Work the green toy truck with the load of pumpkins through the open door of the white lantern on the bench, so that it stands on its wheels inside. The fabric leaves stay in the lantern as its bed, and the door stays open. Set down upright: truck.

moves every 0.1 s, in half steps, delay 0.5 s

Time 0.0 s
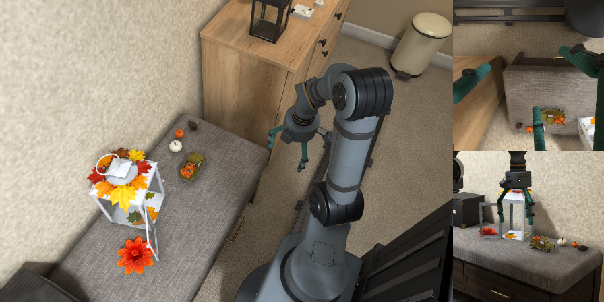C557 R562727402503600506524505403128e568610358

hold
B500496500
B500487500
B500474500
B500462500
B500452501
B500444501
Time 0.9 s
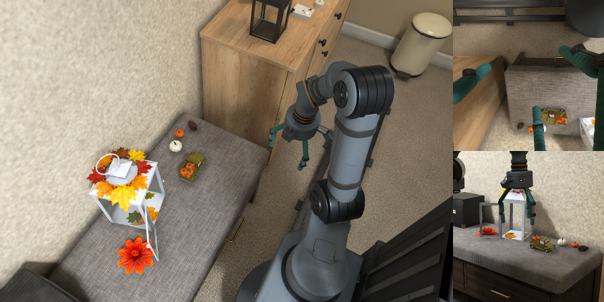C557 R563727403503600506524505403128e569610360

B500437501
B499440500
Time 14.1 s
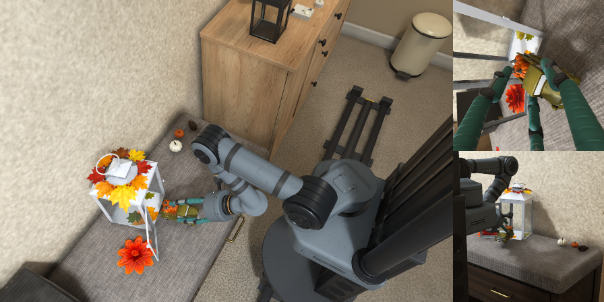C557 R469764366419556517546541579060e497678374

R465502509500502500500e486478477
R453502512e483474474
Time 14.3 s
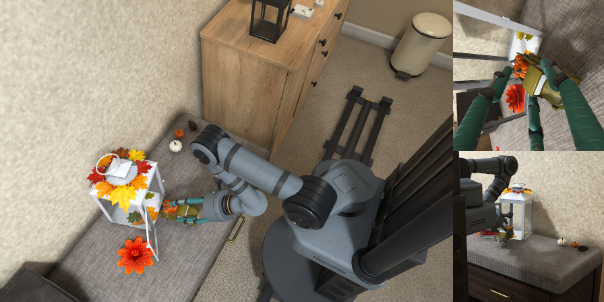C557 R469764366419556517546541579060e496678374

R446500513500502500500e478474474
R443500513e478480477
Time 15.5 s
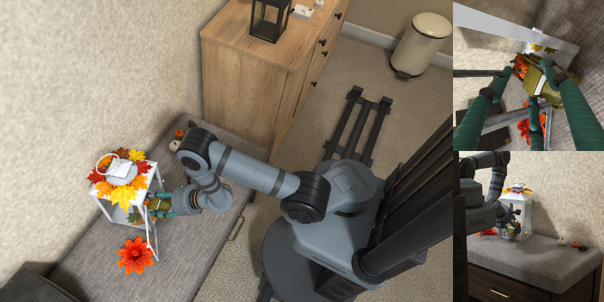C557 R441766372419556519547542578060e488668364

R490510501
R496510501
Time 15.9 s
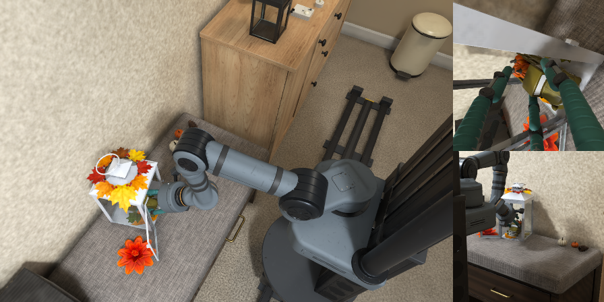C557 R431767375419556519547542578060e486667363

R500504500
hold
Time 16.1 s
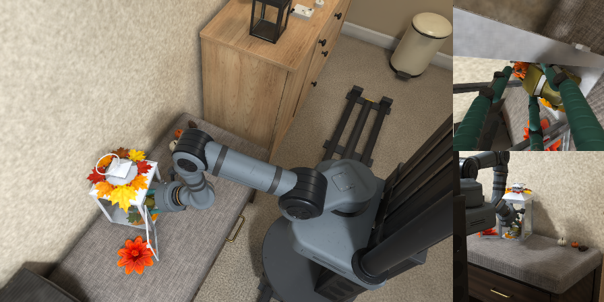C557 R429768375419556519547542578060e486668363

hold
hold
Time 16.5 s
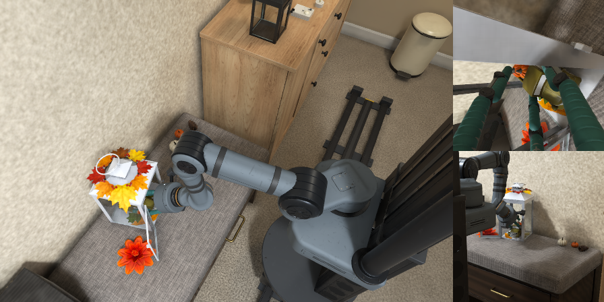C557 R428770375419555519547542578060e485670363

hold
hold
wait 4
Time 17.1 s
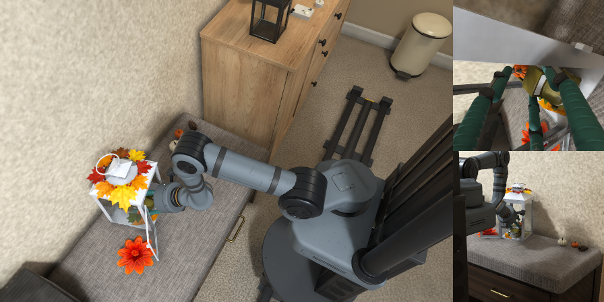C557 R428770375419555519547542578060e485670363

R500500500500500500510
R500500500500500500509
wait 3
R503500497
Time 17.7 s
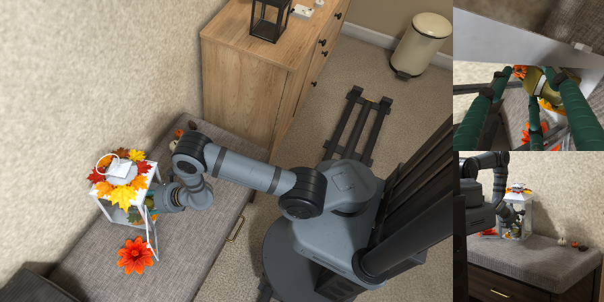C557 R428770375419555519547542578060e485670363

R507498496
R514492495
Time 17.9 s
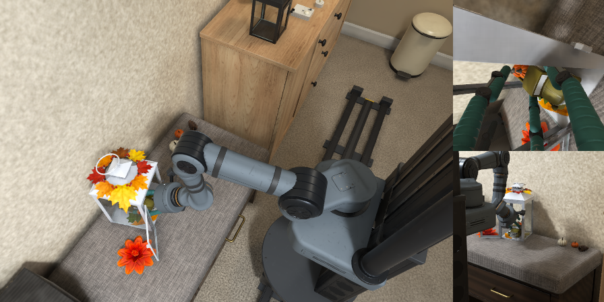C557 R428770375419556519547542578067e485670363

R521488496
R530486493
R538484491
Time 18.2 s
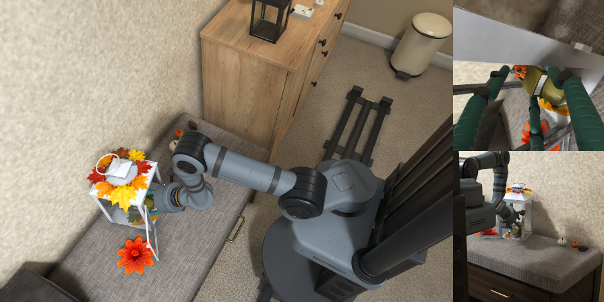C557 R428770375419556519547542578070e485670363

R545484489
R551488489500500500513
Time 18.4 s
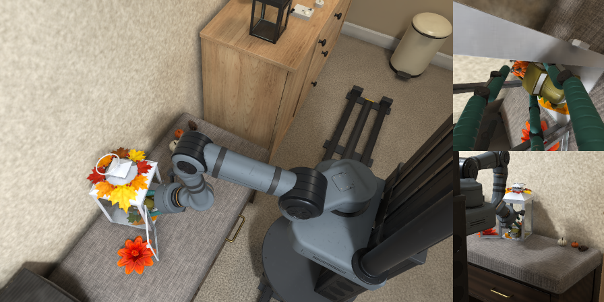C557 R429770375419556519547542578070e485670362

R557490487
R560490487500500500535
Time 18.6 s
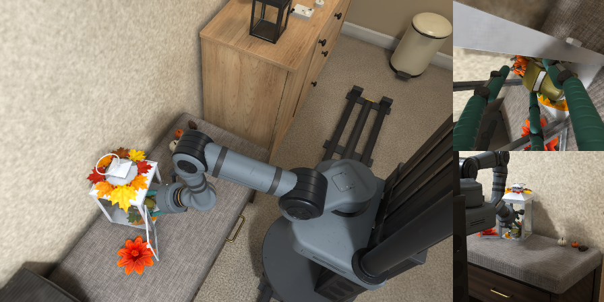C557 R431768374419556519547541578070e486669362

R564488485
R564484485500500503540
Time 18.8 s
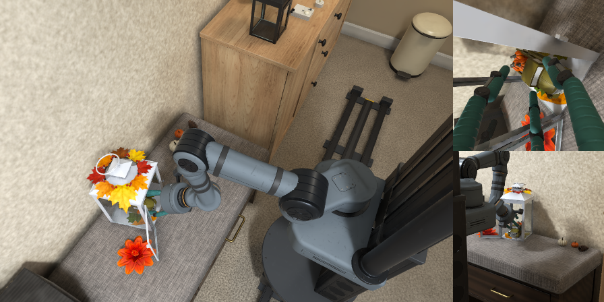C557 R435767373419556519547541578070e487667363

R564480485500500503540e538502519
R562480487500500500540e551492518
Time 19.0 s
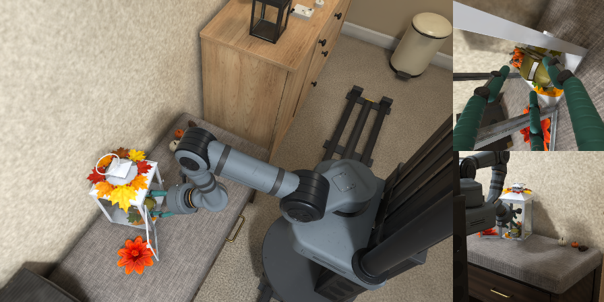C557 R439765372419556519547541578070e488666363

R558480488500500500540e556490515
R550484488500500500538
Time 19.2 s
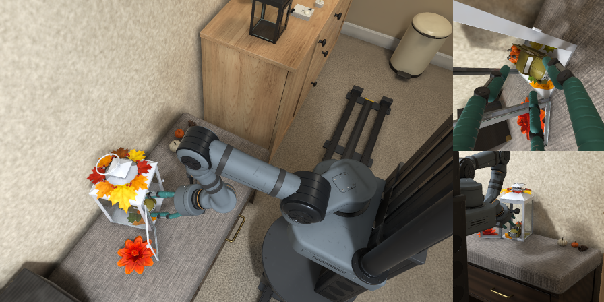C557 R447764370419556519547541578070e489667364

R534488492
R520492497
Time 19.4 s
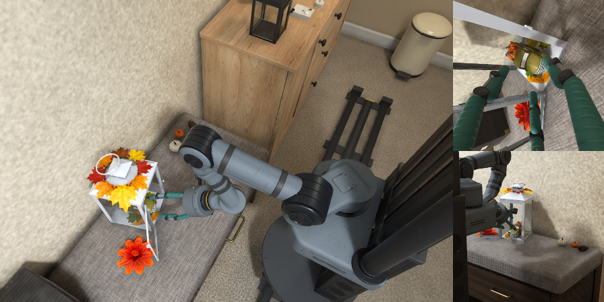C557 R452763369419556519547541578072e491668365

R510498499
Re516494499
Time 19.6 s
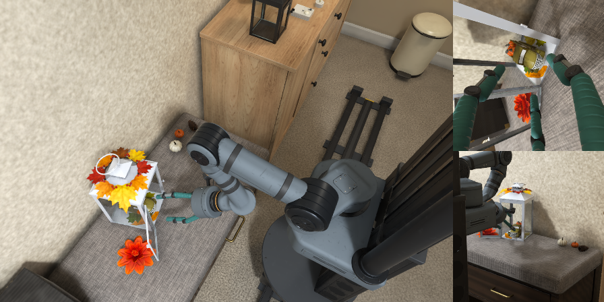C557 R461760367419556520547541578090e496667367

hold
hold
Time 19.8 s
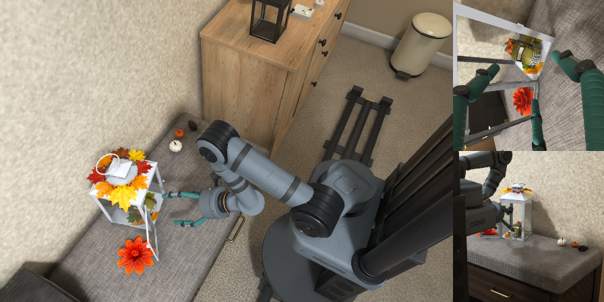C557 R467758366419556520547541578108e502666368

hold
hold
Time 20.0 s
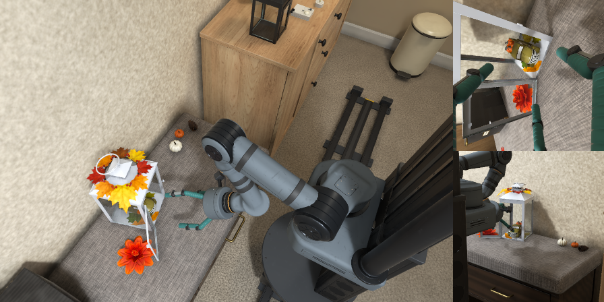C557 R469757365419556520547541578126e505665368

hold
hold
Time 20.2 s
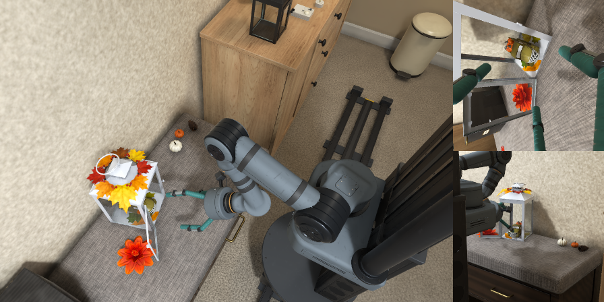C557 R469757365419556519547541578128e506664368

hold
hold
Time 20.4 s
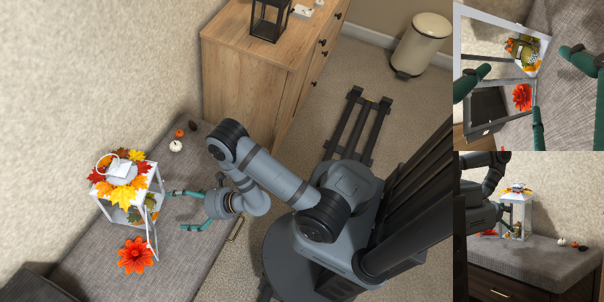C557 R469757365419556519547541578128e506664368

hold
hold
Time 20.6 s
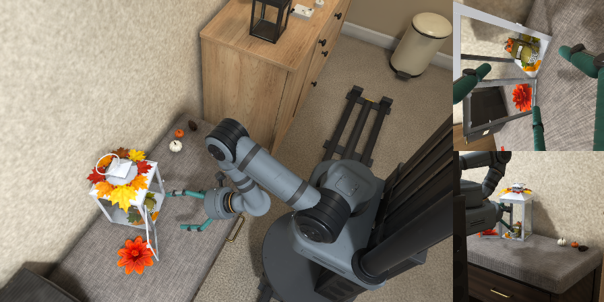C557 R469757365419556519547541578128e506664368

hold
hold
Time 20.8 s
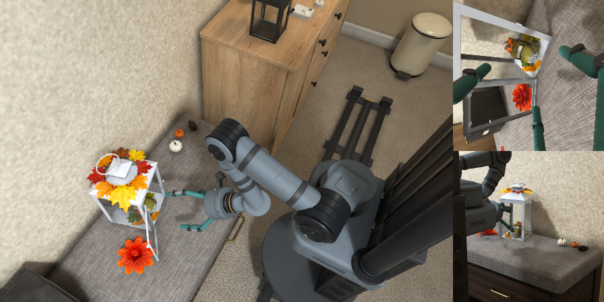C557 R469757365419556519547541578128e506664368

hold
hold
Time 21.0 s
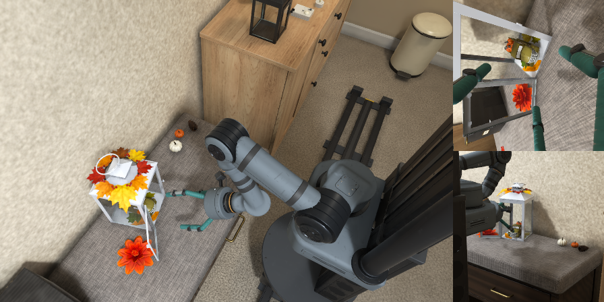C557 R469757365419556519547541578128e506664368

done
